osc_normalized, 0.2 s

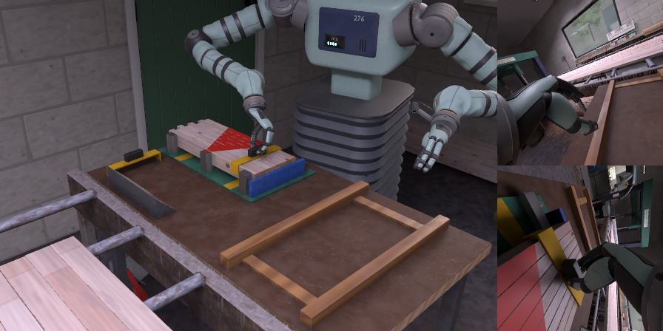R 404 -111 86, 44 -7 -89, 24 97 4, 15, tips 13 24 104, 18 51 106, 4 52 105. L 430 351 177, 51 -21 -83, -83 -40 -40, 51, tips 13 -8 104, 18 -71 105, 4 -71 105. Base. Camera 1531 604 705, -75 -49 -45, -55 83 1

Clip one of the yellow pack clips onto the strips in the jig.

[0.012, -0.029, 0.120, 0.000, 0.000, 0.000, 0.44, 0.000, -0.026, 0.000, 0.000, 0.040, 0.001, 0.000, 0.032, 0.001, 0.000, 0.000, 0.000, 0.000, 0.000, 0.000, -0.25, 0.000, 0.000, 0.000, 0.000, 0.000, 0.000, 0.000, 0.000, 0.000, 0.000, 0.000, 0.000]
